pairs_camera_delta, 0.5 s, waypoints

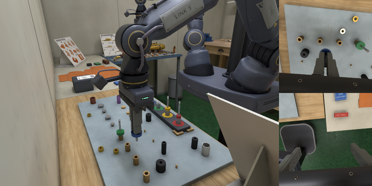R 14 -326 1058, 3 93 37, -43 -32 85, 110. L -9 92 462, 3 93 37, -43 -32 84, 5. Base. Camera 1174, -3 -93 -37

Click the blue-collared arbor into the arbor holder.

R: position x=+0 y=+0 z=+1 rotation rx=+0.0 ry=+0.0 rz=+0.1 | L: position x=+30 y=-100 z=+159 rotation rx=+0.1 ry=+0.1 rz=-0.1 grip=-5 | base forward=+0 left=+0 turn_left=+0.0
